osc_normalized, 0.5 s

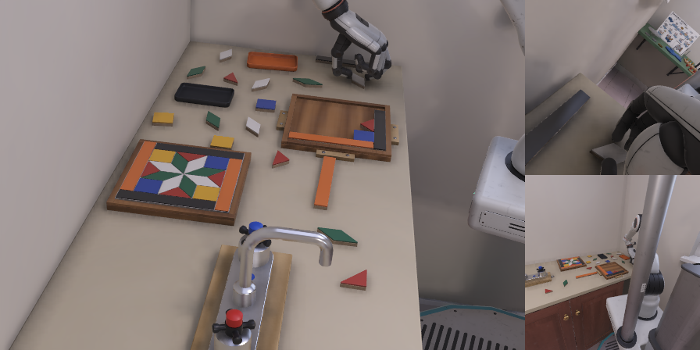R 538 -213 5, 0 0 -100, -95 -32 0, 15, tips 25 41 154, 25 92 157, 9 62 105, -14 57 94, -30 55 85. Base. Camera 167 1438 768, 29 -79 -54, -92 -39 7

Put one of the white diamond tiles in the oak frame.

[-0.002, -0.003, 0.001, 0.000, 0.000, 0.000, 0.85, 0.000, 0.004, 0.001, -0.001, -0.023, -0.004, 0.000, 0.000, 0.000, 0.000, 0.000, 0.000, 0.000, 0.000, 0.000, 0.000, 0.000, 0.000]
